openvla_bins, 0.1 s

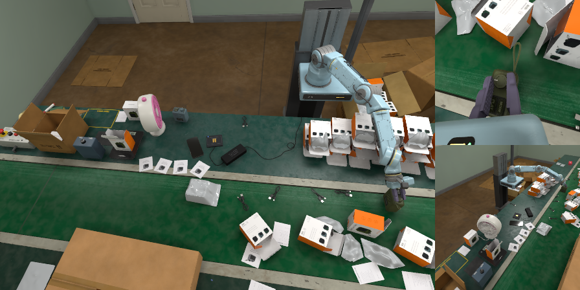R 823 244 1208, 21 97 7, -98 22 -3, 23. Base. Camera 1312, -10 -58 -81

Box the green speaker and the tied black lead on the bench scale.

126 124 122 128 128 128 0 128 128 128
